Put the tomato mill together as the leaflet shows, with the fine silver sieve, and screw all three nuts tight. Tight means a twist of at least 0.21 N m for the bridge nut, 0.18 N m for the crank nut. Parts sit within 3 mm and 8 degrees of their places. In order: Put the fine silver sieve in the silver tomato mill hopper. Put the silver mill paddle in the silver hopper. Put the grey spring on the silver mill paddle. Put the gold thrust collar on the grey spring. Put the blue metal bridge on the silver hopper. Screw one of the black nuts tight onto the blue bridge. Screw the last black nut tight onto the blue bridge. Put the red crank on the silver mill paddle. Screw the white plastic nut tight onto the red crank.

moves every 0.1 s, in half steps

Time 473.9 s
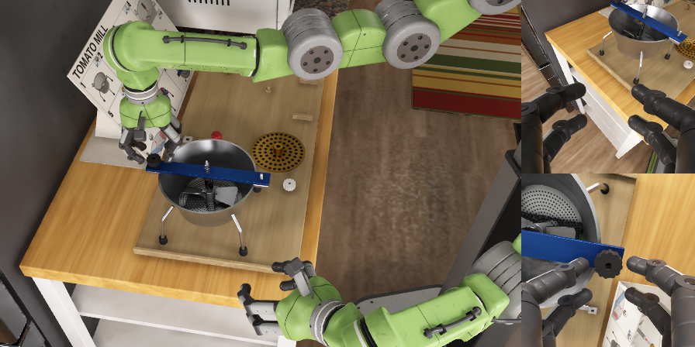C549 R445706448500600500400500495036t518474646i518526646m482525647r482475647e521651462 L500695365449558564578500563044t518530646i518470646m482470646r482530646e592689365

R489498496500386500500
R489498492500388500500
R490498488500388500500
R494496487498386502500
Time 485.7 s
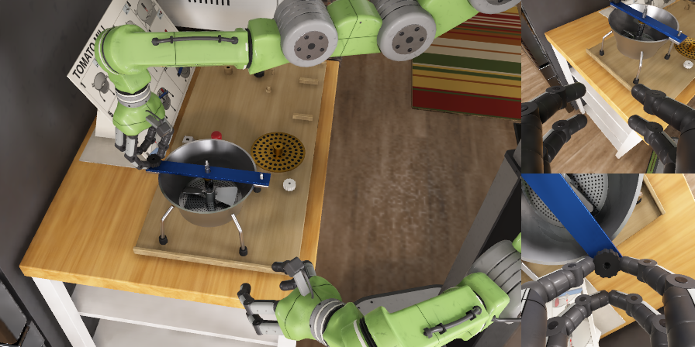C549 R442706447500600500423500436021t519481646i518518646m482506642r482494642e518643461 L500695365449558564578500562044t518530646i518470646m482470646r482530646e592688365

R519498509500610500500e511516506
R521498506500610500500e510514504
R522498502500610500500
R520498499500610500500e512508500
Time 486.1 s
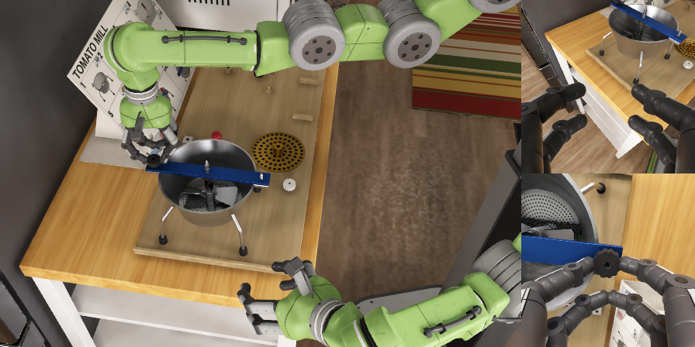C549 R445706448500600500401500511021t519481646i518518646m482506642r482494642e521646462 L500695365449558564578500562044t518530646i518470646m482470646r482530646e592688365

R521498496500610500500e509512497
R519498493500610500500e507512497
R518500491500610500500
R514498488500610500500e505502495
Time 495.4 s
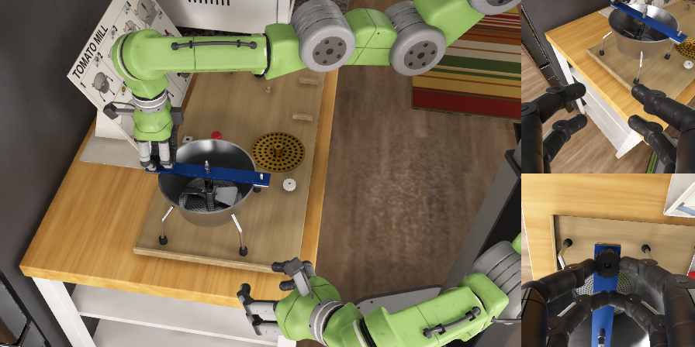C549 R449706443501600500506500600020t517482646i518518646m482505641r482495641e525645460 L500695365449558564578500562044t518530646i518470646m482470646r482530646e592689365

Ri499454471
Ri498454471
Rt502525487i499463480m500476485r500523485
R504496501t501509497i499486496m500491496r500509496
Rt500499500i500500501m500500501r500500501
R504496501t500499500i500501500m500501500r500499500e498526498
Rt500499499i500501499m500501499r500499499
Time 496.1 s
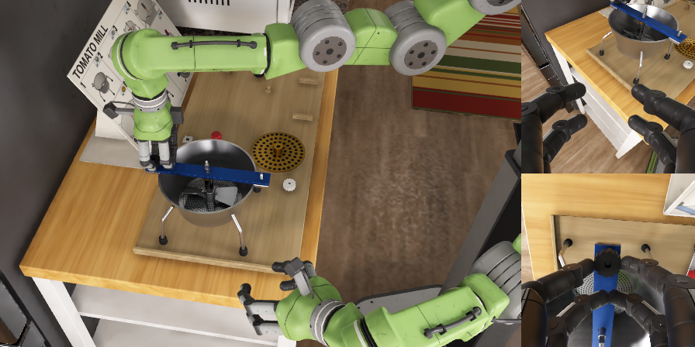C549 R449706443500600500506500600024t517480647i518520648m482506643r482494643e525646460 L500695365449558564578500562044t518530646i518470646m482470646r482530646e592689365

R504498501t500498500i500501499m500501499r500499499
Rt500495500i500504499m500507501r500492501
Rt501493500i500507499m500514503r500486503
Rt501496500i500505500m500515503r500485504
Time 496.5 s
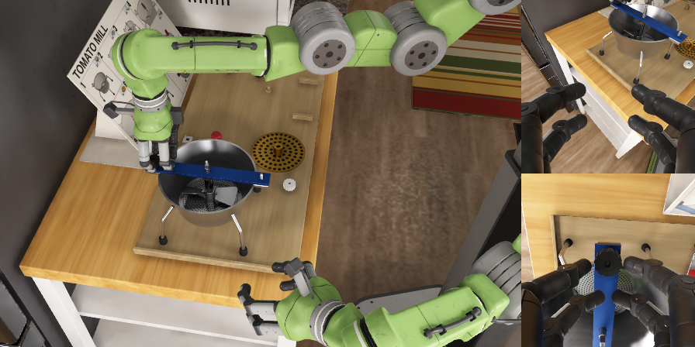C549 R449706443500600500507500600034t517475646i518525646m482513644r482486643e525647460 L500695365449558564578500562044t518530646i518470646m482470646r482530646e592689365

Ri500502500m500512503r500489503
Rr500493501
Rm500504501r500496501
hold
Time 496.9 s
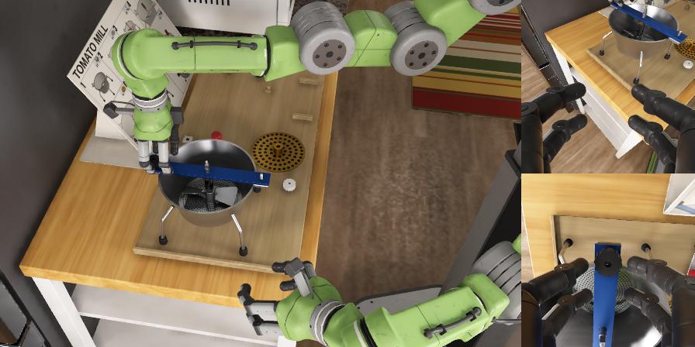C549 R449706443500600500507500600038t518473646i518527646m482525646r482474646e525647460 L500695365449558564578500562044t518530646i518470646m482470646r482530646e592689365

hold
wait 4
R504480501
R505462507500496500500
R515468533500478502500
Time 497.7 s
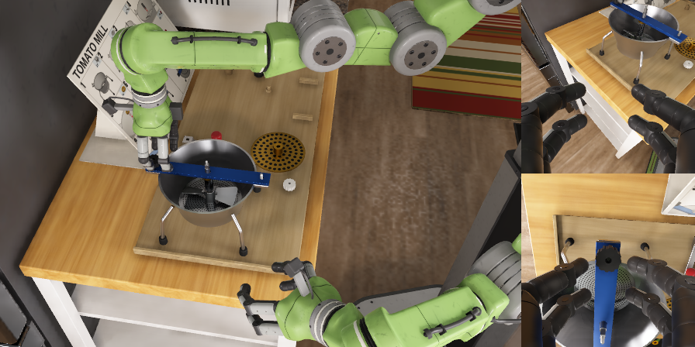C549 R449702443500600500506500600038t518473646i518527646m482526646r482474647e525645460 L500695365449558564578500562044t518530646i518470646m482470646r482530646e592689365

R527488564500454500500
R537510590500434500500
R542522607500420500500
R547528616500414498500
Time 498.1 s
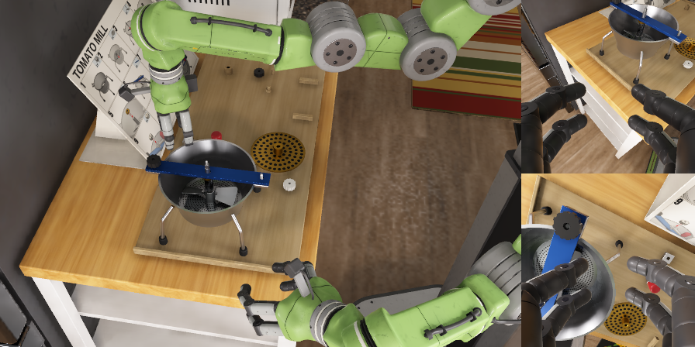C549 R456703460499600500463500593038t518473646i518527646m482526646r482474647e533653469 L500695365449557564578500562044t518530646i518470646m482470646r482530646e592689365

R545528615500414498500
R545530615500414498500
R545530613500414498500
R546528611500416498500
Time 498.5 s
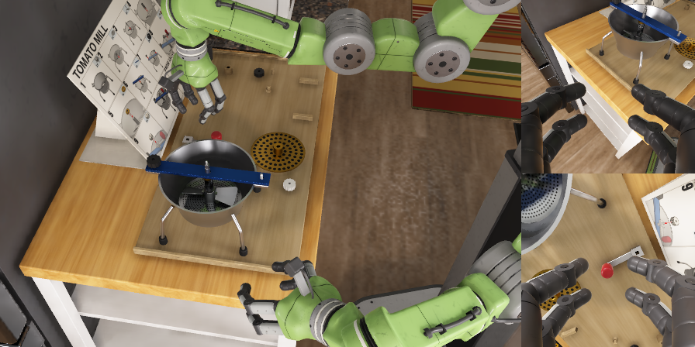C549 R465709484500600499415500553037t518473646i518527646m482526646r482474647e541663480 L500695365449558564578500562044t518530646i518470646m482470646r482530646e592689365

R546528611500416500500
R546530611500414500500
R544528611502414500500
R544528611502414500500
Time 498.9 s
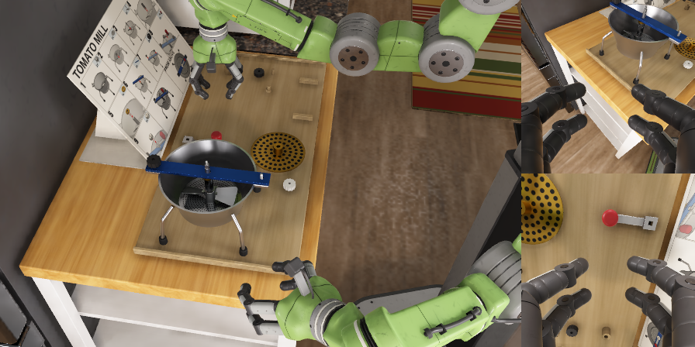C549 R474715508499600499400499493037t518473646i518527646m482526646r482474647e546672489 L500695365449558564578500562044t518530646i518470646m482470646r482530646e592689364

R546528611502414500500
R544528609502416500500
R544526609502414500500
R544526609502414500500
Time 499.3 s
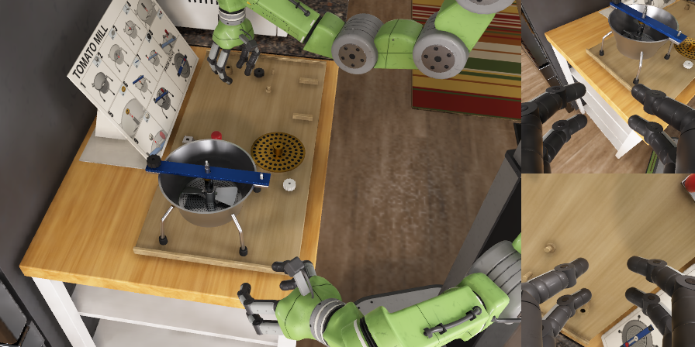C549 R483722532500600499424499436037t518473646i518527646m482526646r482474647e550678499 L500695365449558564578500562044t518530646i518470646m482470646r482530646e592689364

R544526609502416500500
R543526603502420500500
R537526590502430500500
R524530559502454500500
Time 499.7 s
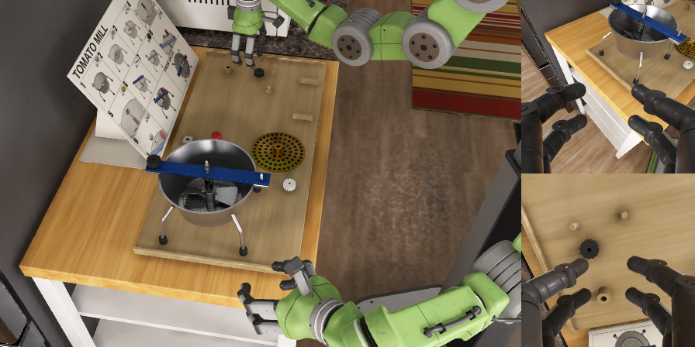C549 R491728554500600499471499404037t518473646i518527646m482526646r482474647e551681509 L500695365449558564578500562044t518530646i518470646m482470646r482530646e592689364

R510530526502478500500
R503518505
hold
R503498496
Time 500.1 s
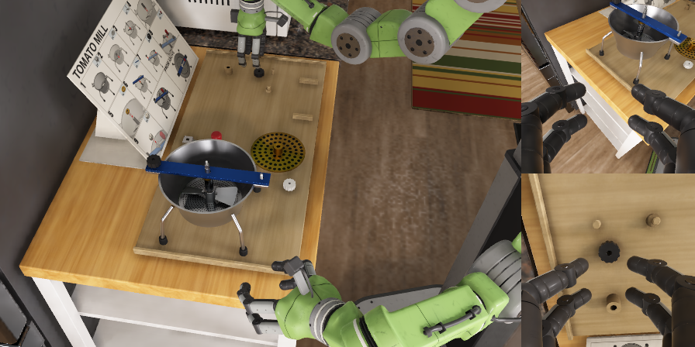C549 R492732558501600499481499402037t518473646i518527646m482526646r482474647e552682511 L500695365449558564578500562044t518530646i518470646m482470646r482530646e592689364

hold
hold
hold
R501498496
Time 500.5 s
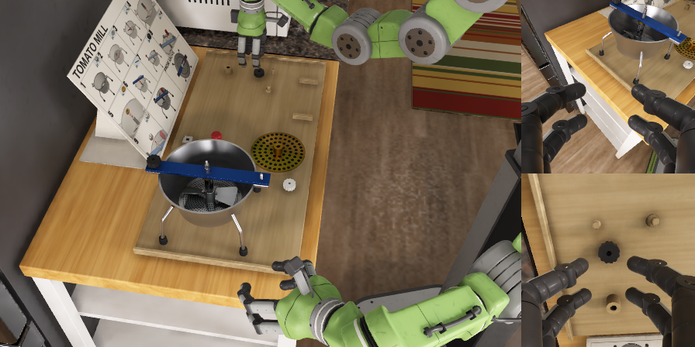C549 R492732558500600499480500402037t518473646i518527646m482526646r482474647e552682511 L500695365449558564578500562044t518530646i518470646m482470646r482530646e592689364

hold
R501498496
hold
hold
hold
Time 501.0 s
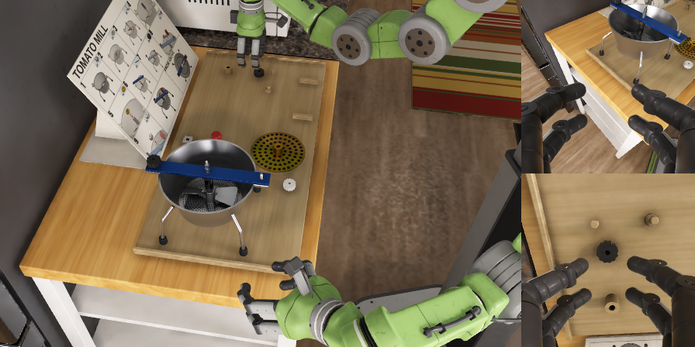C549 R492732557500600500480500402037t518473646i518527646m482526646r482474647e552682510 L500695365449558564578500562044t518530646i518470646m482470646r482530646e592689364

R502512498e503492494
R502528498
R502540498
R502538498502500502500
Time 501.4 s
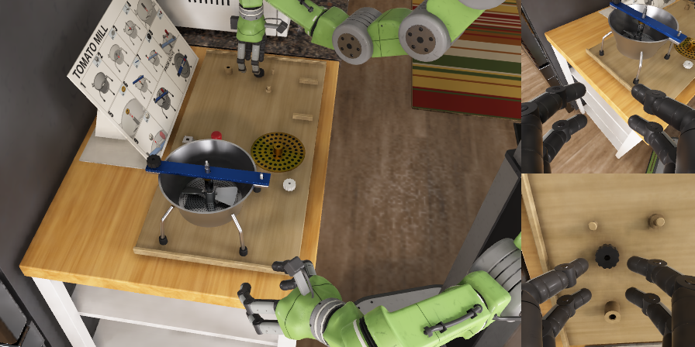C549 R492738557501600499480499402037t518473646i518527646m482526646r482474647e552682510 L500695365449558564578500562044t518530646i518470646m482470646r482530646e592688365

R502530498
R502518498
R502506498
R502500498
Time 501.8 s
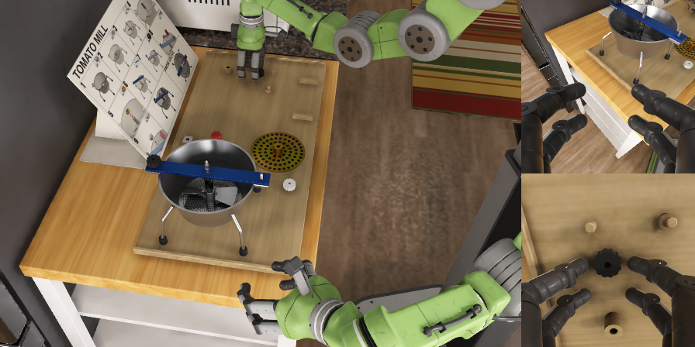C549 R492742557500600500480500402037t518473646i518527646m482526646r482474647e553683510 L500695365449558564578500562044t518530646i518470646m482470646r482530646e592688365

hold
Rt501502500i500498500m500497500r500503500
Rt501508500i500492500m500492500r500509500
Rt500512500i500489500m500488500r500512500
Rt500511500i500489500m500490500r500507500
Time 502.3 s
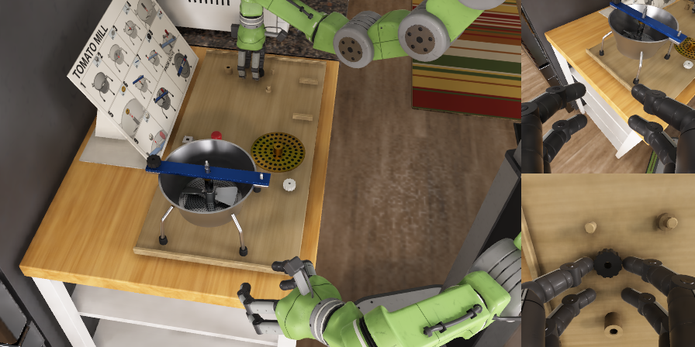C549 R492742557500600500480500402025t519480647i518521647m482519647r482481647e553683510 L500695365449558564578500562044t518530646i518470646m482470646r482530646e592688365

Rt500499500i500501500m500495500r500506500
Rt500504498i500493497m500496498r500505498
Rt500512495i500483493m500488494r500514494
Rt500519492i500474489m500479489r500521489
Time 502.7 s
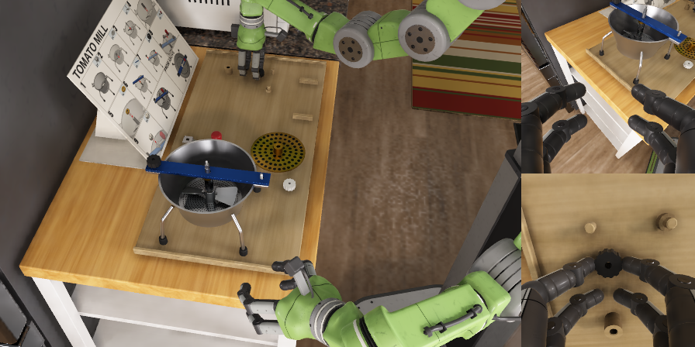C549 R492742557500600500480500402023t519482647i518520646m482510644r482490645e553683510 L500695365449558564578500562044t518530646i518470646m482470646r482530646e592688365

R502498498t500520491i500473488m500481490r500519490
Ri500472488m500485493
Rt500519492
hold
Rm500486493
R502494498
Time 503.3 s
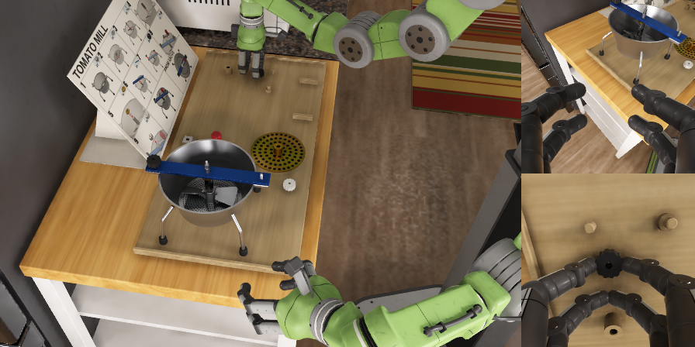C549 R492743557500600500480500402021t519483646i518520646m482505642r482495642e553683509 L500695365449558564578500562044t518530646i518470646m482470646r482530646e592688365

R502476498
R501456494500496500500
R498440475500482500500
R494434450500464500500
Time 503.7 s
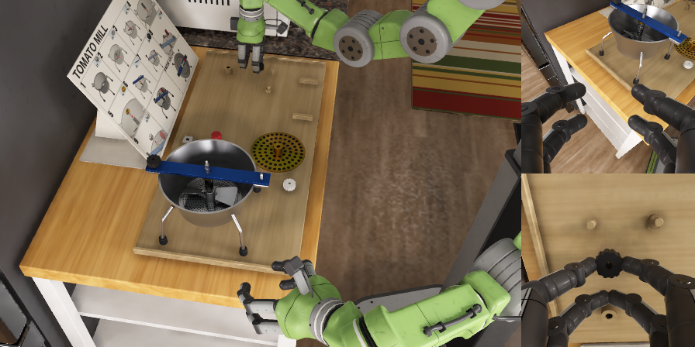C549 R491735555499600500486500401021t519483646i518520646m482505642r482495642e553682509 L500695365449558564578500562044t518530646i518470646m482470646r482530646e592688365

R490438419500440500500
R486444396498424498500
R483448385498414498500
R482450383498412500500
